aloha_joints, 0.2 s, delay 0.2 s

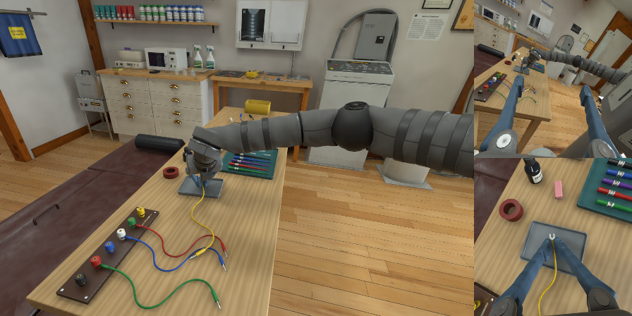R joints 83 3 -102 52 -144 78 57, 769 -47 30, 53 -17 -83, -31 -95 0, 4. L joints -31 33 63 138 -73 88 -55, 290 316 299, 54 -84 -7, -80 -54 28, 124. Camera 174 234 484, 71 -51 -48, -57 -82 3
[-0.549, 0.578, 1.105, 2.408, -1.272, 1.530, -0.955, 1.00, 1.452, 0.052, -1.778, 0.907, -2.511, 1.363, 0.990, 0.03]

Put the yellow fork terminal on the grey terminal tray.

[-0.549, 0.578, 1.104, 2.408, -1.272, 1.530, -0.955, 1.00, 1.442, 0.048, -1.777, 0.893, -2.511, 1.352, 0.988, 0.16]
